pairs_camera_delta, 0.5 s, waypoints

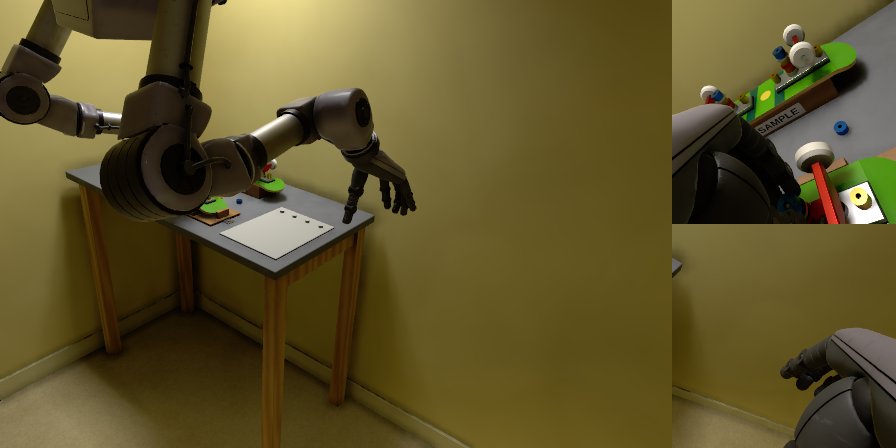R 66 -24 868, -8 90 43, 76 -22 61, 96, tips 15 -12 123, 26 105 124, 5 106 125, -16 106 122, -40 102 103. L -398 -130 1307, -9 90 43, -39 36 -85, 9, tips 15 -34 124, 21 -58 125, 5 -58 125, -12 -43 56, -28 -41 51. Base. Camera 1348, 8 -90 -43

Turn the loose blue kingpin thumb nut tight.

R: position x=+1 y=+0 z=-1 thumb thumb_x=+0 thumb_y=+0 thumb_z=+0 index index_x=+0 index_y=+0 index_z=+0 | L: position x=+1 y=+1 z=+0 rotation rx=-1.0 ry=+9.0 rz=+3.9 grip=-9 thumb thumb_x=+3 thumb_y=-28 thumb_z=-12 index index_x=-1 index_y=+14 index_z=-5 middle middle_x=+0 middle_y=+16 middle_z=-8 ring ring_x=+0 ring_y=+1 ring_z=+0 little little_x=+0 little_y=+0 little_z=+0
